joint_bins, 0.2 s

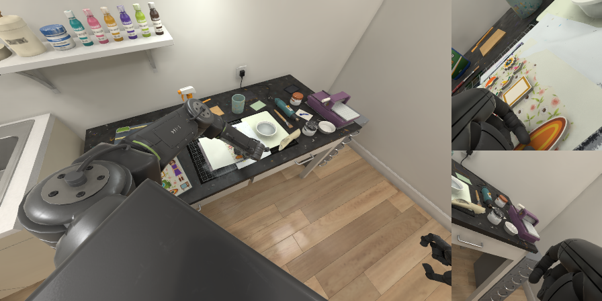R joints -50 52 42 130 70 -40 -9, 378 -380 234, 28 9 -96, 91 28 30, 22, tips 14 15 90, 14 63 92, 6 37 62, -8 34 55, -18 33 50. L joints 72 20 -122 72 48 -71 135, 546 197 12, 0 0 -100, -54 -84 0, 0, tips 15 -31 89, 16 -48 90, 6 -37 55, -8 -34 50, -18 -33 46. Torso joints 794. Base. Head 31 54. Camera 114 36 694, 50 30 -81, 52 -85 0

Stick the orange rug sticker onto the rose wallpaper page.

127 127 129 128 129 128 127 71 128 128 128 128 128 128 128 128 128 128 128 128 128 128 128 140 137 131 148 130 117 127 7 128 129 128 128 128 128 128 128 130 128 128 128 128 127 129 128 128 128 128 128 128
